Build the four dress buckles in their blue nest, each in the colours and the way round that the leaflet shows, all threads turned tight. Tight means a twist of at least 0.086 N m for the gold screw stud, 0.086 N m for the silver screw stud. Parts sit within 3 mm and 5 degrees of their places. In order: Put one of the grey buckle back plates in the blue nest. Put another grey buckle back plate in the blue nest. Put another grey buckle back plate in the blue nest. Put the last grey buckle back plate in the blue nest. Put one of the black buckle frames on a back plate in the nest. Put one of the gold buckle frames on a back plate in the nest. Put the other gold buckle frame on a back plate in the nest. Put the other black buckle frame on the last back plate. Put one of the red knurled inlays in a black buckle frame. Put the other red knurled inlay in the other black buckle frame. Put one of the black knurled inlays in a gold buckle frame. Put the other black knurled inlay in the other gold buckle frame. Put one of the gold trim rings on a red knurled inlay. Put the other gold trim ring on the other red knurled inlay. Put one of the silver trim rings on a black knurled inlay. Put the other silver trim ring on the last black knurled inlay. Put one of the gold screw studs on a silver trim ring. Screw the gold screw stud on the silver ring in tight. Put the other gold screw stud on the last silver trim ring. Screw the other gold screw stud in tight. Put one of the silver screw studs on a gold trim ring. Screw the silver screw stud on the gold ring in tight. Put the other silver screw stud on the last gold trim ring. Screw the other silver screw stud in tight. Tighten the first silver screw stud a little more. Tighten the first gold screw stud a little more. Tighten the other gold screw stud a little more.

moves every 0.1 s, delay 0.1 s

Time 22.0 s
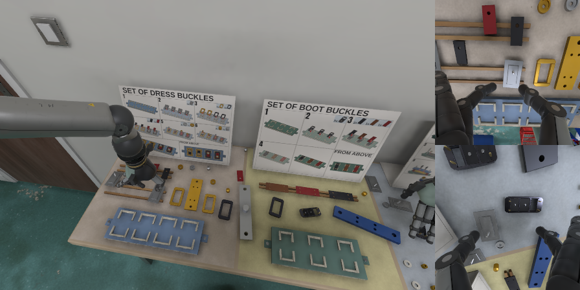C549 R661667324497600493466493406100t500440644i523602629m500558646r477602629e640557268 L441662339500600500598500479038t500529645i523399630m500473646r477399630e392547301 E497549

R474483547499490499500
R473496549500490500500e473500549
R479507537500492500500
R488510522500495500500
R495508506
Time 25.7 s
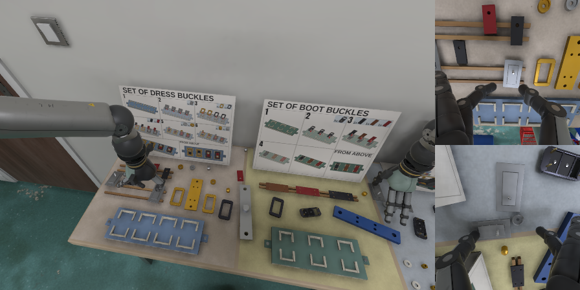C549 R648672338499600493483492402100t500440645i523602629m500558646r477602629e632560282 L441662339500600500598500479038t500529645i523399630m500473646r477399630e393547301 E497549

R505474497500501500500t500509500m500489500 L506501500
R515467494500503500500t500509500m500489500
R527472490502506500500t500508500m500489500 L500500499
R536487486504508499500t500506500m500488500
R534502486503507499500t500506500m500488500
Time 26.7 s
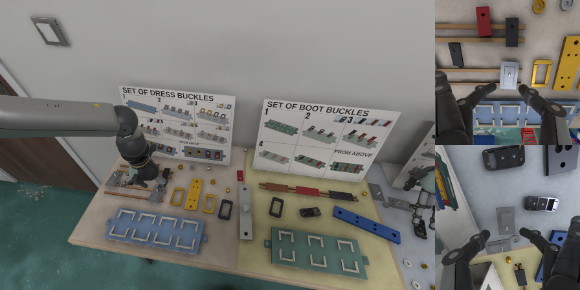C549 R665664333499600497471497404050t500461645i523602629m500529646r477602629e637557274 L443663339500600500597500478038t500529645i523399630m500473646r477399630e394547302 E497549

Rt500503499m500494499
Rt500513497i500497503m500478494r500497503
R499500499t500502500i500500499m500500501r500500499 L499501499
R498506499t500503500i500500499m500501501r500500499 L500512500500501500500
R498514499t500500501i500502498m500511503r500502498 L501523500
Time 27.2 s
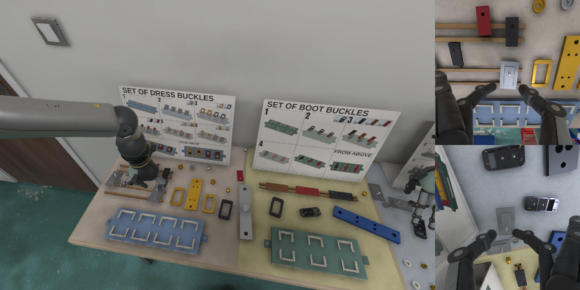C549 R665664333499600497471497404029t500471644i523601631m500519645r477601631e637558274 L443663340500600500597500477038t500529645i523399630m500473646r477399630e394548302 E497549

R498518499 L500523500
R499519499i500501500r500501500 L500517500
R499514499m500502500 L499509499
R499508498
R498503498
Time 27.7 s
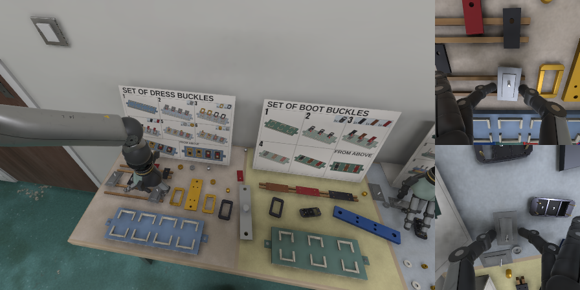C549 R665674332499600497471497404037t500472645i523603629m500526647r477603629e635562277 L443673340499600500597500477038t500529645i523399630m500473646r477399630e397554303 E497549

R499501498
Rt500500501
hold
Rt500499501
R499500498
hold
R499499498
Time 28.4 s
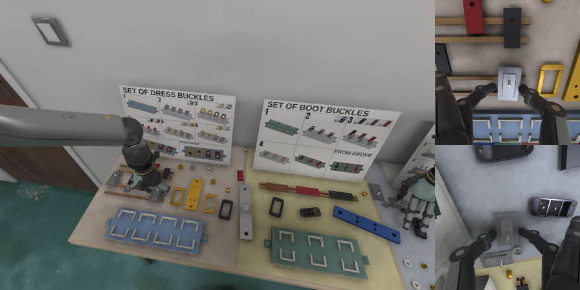C549 R665674333499600498471498404037t500472645i523603629m500527647r477603629e635562277 L443673340500600500597500477038t500529645i523399630m500473646r477399630e397554304 E497549

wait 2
Rt500501500m500498500 Lt500499500m500501500
Rt500505500m500495500 Lt500496500m500504500
Rm500495500
Rt500505500m500495500 Lt500496500m500504500
Rt500506500m500495500 Lt500496500m500504500
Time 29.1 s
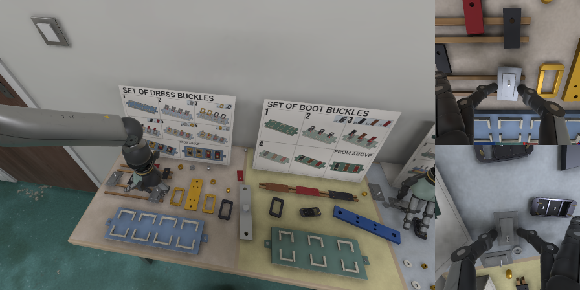C549 R665674333499600497471497404031t500474645i523603629m500523647r477603629e635562277 L443673340500600500597500477032t500526645i523399630m500476646r477399630e397554304 E497549

Rm500495500 Lt500496500m500504500
Rt500506500m500494500 Lt500496500m500504500
Rt500506500m500499500 Lt500496500m500505500
Rt500506500 Lt500496500
Rt500501500m500496499 Lt500496500m500499500
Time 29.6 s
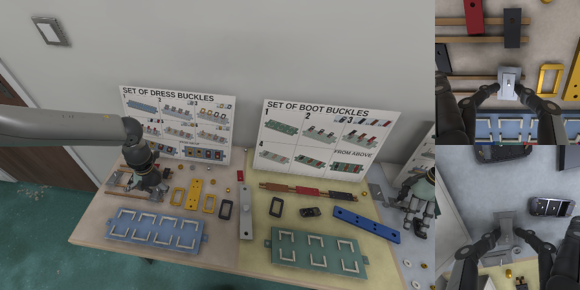C549 R665673333499600497471497404023t500480645i523603629m500521647r477603629e635562278 L443672340500600500597500477023t500521645i523399630m500480647r477399630e397554304 E497549

Rt500504498i500499501m500490497r500499501 Lt500499500i500499499m500503499r500499499
Rt500507497i500496504m500485495r500496504 Lt500496498i500501500m500508497r500501500
Rt500509496i500492506m500483494r500492506 Lt500493498i500504503m500513496r500504503
Rt500509497i500493506r500493506 Lt500492497i500506505m500515495r500506505
Ri500494505r500494505 Li500506504r500506504
Ri500493505r500493505 Li500504503r500504503
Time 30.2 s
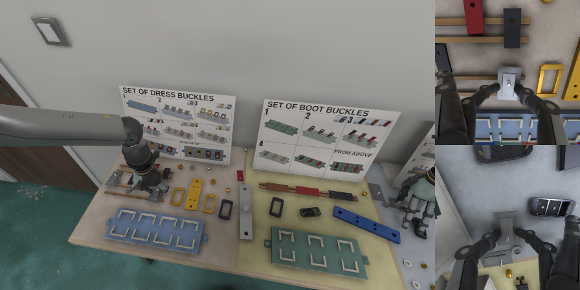C549 R665673333499600497471497404023t500480645i523596635m500520647r477596635e635562278 L443672340500600500597500477023t500520645i523405636m500480647r477405636e397554304 E497549

Li500503502r500503502
R499499499 L500499499
R499495499i500495503r500495503 L500495499
R498483499i500495503r500495503 L499483499
R495471498e506485493 L498472499500497499500i500499499r500499499
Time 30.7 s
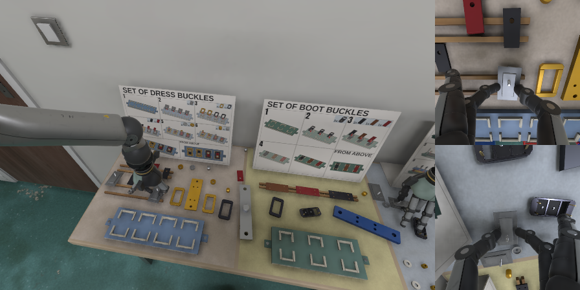C549 R665673333499600497471497404023t500480645i523589640m500520647r477589640e635562277 L443672340500600500597500477023t500521645i523413641m500480647r477413641e397553303 E497549

R481464496502496499500i500496502r500496502e512480479 L495469495500483499500
R464466493503491499500e515482470 L492473491500469500500
R449479491502487500500 L489484490500460500500
R439492490500484500500i500497501r500497501 L488494491500456500500
R436499491500483500500 L488500491500455499500
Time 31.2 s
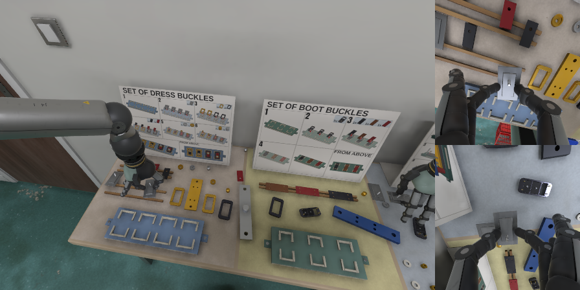C549 R651659331500600500483500402023t500480645i523583643m500520647r477583643e641554265 L440659338500600500599500517023t500521645i523416643m500480647r477416643e389548299 E497549

R436500491500484501500i500497501r500497501e501501499 L489500491500455499500e488506491
R436499490500484501500i500497501r500497501e498499507 L489500489500455500500e491505490
R435499489500483500500 L488499490500455500500e489505491
R435499490500483500500 L488499489500455500500
R435499489499484501500 L488499490500454500500
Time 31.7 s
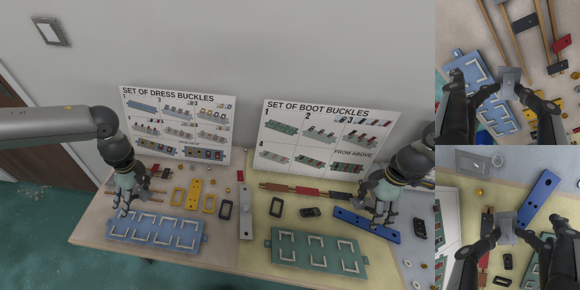C549 R617659325501600500514500401023t500480645i523578645m500520647r477578645e641553264 L435659332500600500553500585023t500521645i523416643m500480647r477416643e382551293 E497549

R435499490499484501500 L488500490500454500500
R435499490500483501500 L488500490500454499500
R436499489500483501500e480499539 L488500489500455499500
R436499489500484501500e474498543 L488499489500455500500e491503490
R436499490500484500500e468500546 L489499489500454500500e492502491
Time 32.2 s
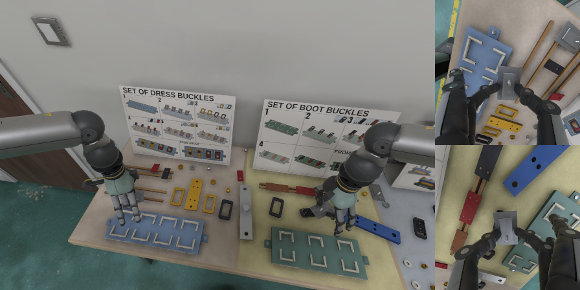C549 R583659320500600499544499410023t500480645i523578645m500520647r477578645e634553280 L429658327500600500470500596023t500521645i523416643m500480647r477416643e376555286 E497549

R436500489500483500500e461502547 L489499490500454500500e491502490
R437500489500483501500e457504545 L489499490500455500500
R436499489500483501500e450505544 L489499490500455500500
R437499490500484501500e446503541 L489499490500456500500
R437500490500484501500 L490500490500458500500
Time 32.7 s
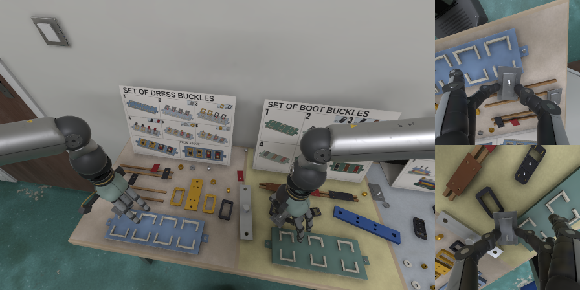C549 R548659314501600500570499428023t500480645i523578645m500520647r477578645e613554305 L423658322500600500409500540023t500521645i523416643m500480647r477416643e371556280 E497549

R436499490500484500500 L492499492501466499500
R437499489500483500500 L495499494501477500500
R438499489500483501500 L498499497500488500500
R438500490500484501500
R438500490500484500500e434501510
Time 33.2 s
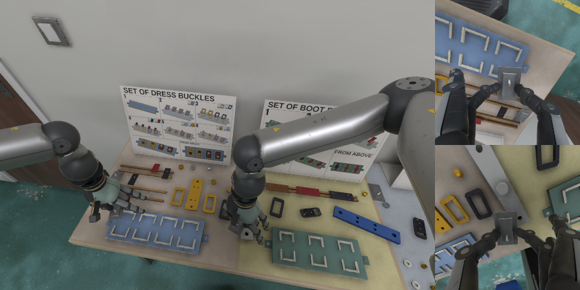C549 R514659309500600500588499453023t500480645i523578645m500520647r477578645e580557321 L420659319500600500401500488023t500521645i523416643m500480647r477416643e369558275 E497549

R438500490500484500500
R440501490501484501500
R445504490501485501500
R463512493500490501500
R482517496500495501500
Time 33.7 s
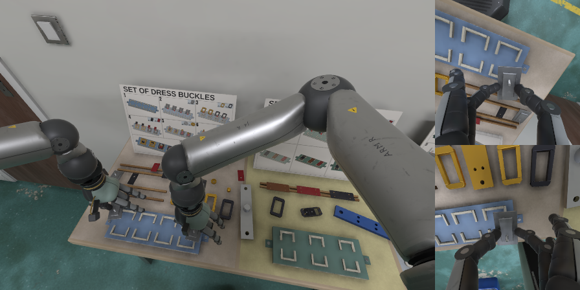C549 R481659304501600500598499481023t500480645i523578645m500520647r477578645e545558322 L420658319500600500401500488023t500521645i523416643m500480647r477416643e369557275 E497549

R496512499
hold
R501499500
hold
hold
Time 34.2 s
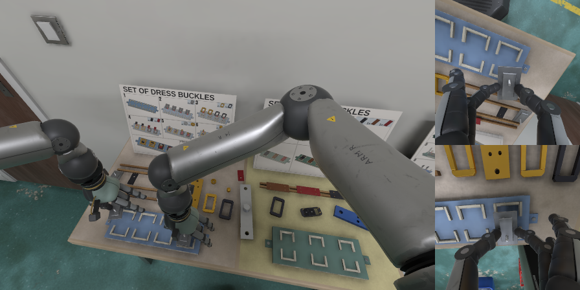C549 R476664303500600500599500486023t500480645i523578645m500520647r477578645e540561320 L420658319500600500401500488023t500521645i523416643m500480647r477416643e368557275 E497549

hold
R502500499
R503500499 L502498499
R503500499
L502499499
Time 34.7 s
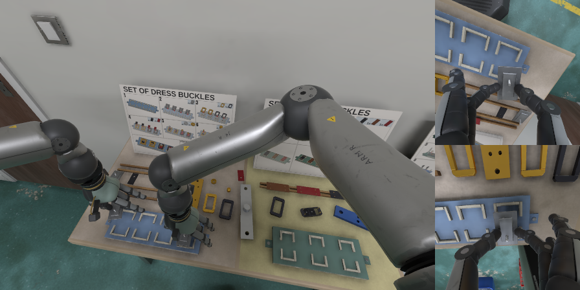C549 R476664303500600500599500486023t500480645i523578645m500520647r477578645e541562320 L420658319500600500401500488023t500521645i523416643m500480647r477416643e369557275 E497549

hold
L501499499
R502502500 Le501497501
R504508502
R505512503
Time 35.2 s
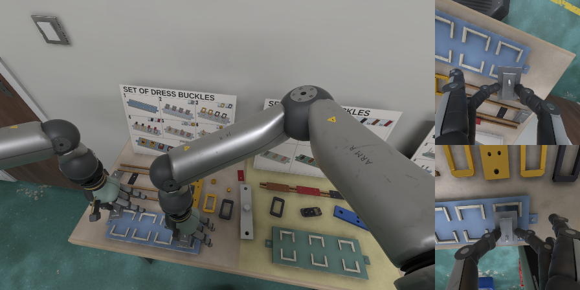C549 R477666303500600500599500486023t500480645i523578645m500520647r477578645e541563320 L420659319500600500401500488023t500521645i523416643m500480647r477416643e369558275 E497549

R504512501
R502507501
hold
hold
hold
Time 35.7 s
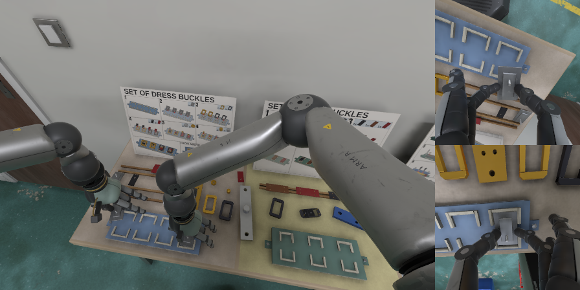C549 R478672304500600500599500486023t500480645i523578645m500520647r477578645e541566320 L420660319500600500401500488023t500521645i523416643m500480647r477416643e369559275 E497549

R501499499
R501498499t500506498i500506498m500489496r500506498 Lt500490496m500516494
Rt500498499i500514493m500499498r500513493 Lm500517494
R501496499t500493499i500518489m500506499r500518489
R502485498t500492500i500517488m500508500r500517488
R507474498t500493500r500512491 L503499498
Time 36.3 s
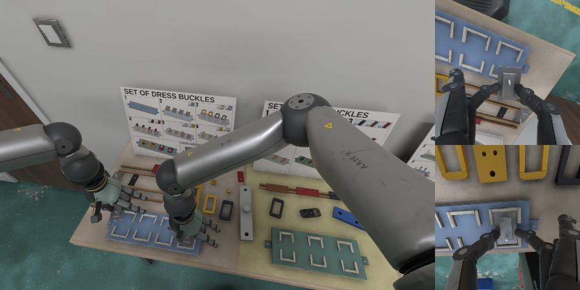C549 R478671304500600500599500486028t500476645i523592637m500522646r477592637e541566320 L420660319500600500401500488023t500521645i523416643m500480647r477416643e369559275 E497549

R525472496t500496500i500508494r500508494 L514499493500504500500
R544477493m500501500 L528500486500510500500
R558486492 L544503480500516501500
R564495493 L551508477500519501500e523508529
R564500497i500501499 L537516483500513500500e519509522
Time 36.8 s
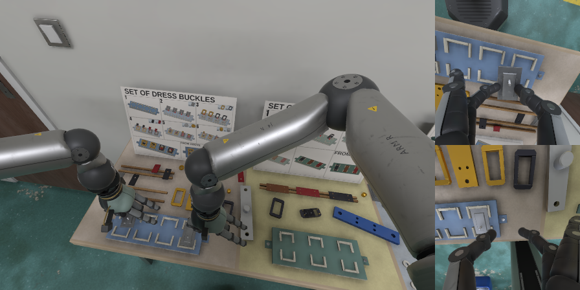C549 R498660302500600500599500486038t500471645i523602630m500527647r477603629e558558323 L434661313500600500400500505023t500521645i523416643m500480647r477416643e373561281 E497549

R564500501500500499500 L517521491500506500500
R562499505 L504515496
R562500509500501499500
R563500511e565492472
R564500513e563491467
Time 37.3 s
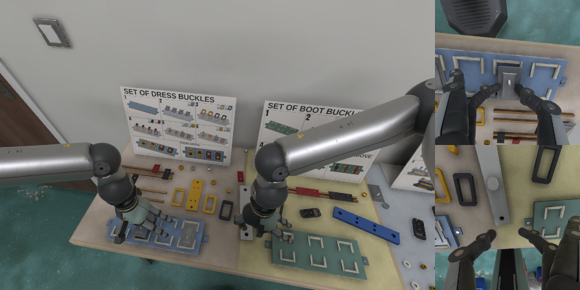C549 R532660305500600500599500485038t500471645i523601630m500527647r477603629e593555317 L441668309500600500401500514023t500521645i523416643m500480647r477416643e378565287 E497549

R563500513e558493462 L502499499
R564500513e554495457 L501499499
R564499514e549495453
R562499514e540497455
R562500513500501499500e535504454
